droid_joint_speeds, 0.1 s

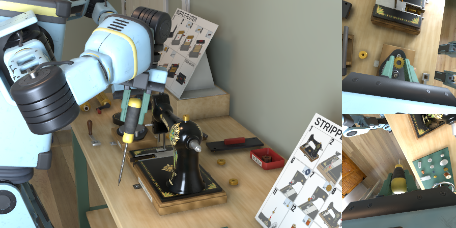R joints 121 95 -90 134 -69 115 -31, 216 -418 287, -22 -1 -97, 94 -26 -21, 29. L joints 109 38 -125 123 -99 32 -5, 345 69 91, 1 -50 -87, -100 -1 0, 26. Torso joints 502. Base. Camera -46 -1455 696, 30 89 -35, 95 -32 0

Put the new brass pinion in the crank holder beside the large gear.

[0.01, -0.02, 0.01, 0.03, 0.03, 0.00, 0.05, 1.00, -0.07, -0.36, 0.05, -0.18, -0.01, 0.21, 0.23, 1.00, 0.000, 0.000, 0.000, 0.00]
